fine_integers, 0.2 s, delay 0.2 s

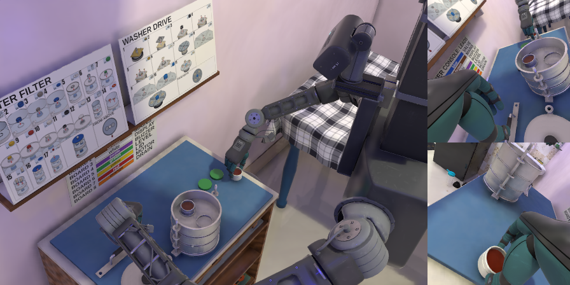R 462 -315 47, 1 2 -100, 31 95 2, 26, tips 15 18 124, 16 74 125, 6 44 71, -10 40 63. L 602 212 245, 0 0 -100, -29 96 0, 27, tips 15 -26 124, 21 -68 125, 4 -68 125, -13 -68 122. Base. Camera 156 933 1390, 23 -69 -68, -93 -37 7
46166,-31493,4734,5003,30991,291,2638,1523,1755,12389,1576,7399,12527,630,4386,7128,-995,4005,6320,60171,21193,24543,4618,-31057,22,2671,1491,-2614,12439,2075,-6794,12502,360,-6777,12535,-1287,-6777,12180,0,0,0

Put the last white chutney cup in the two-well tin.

45898,-30892,13844,5019,30982,287,1121,1618,3013,12304,1622,6221,12342,632,4392,6627,-994,4110,5822,60205,21140,24570,4618,-31060,29,2621,1489,-2626,12439,2071,-6777,12498,357,-6783,12532,-1291,-6795,12185,-5,-13,0
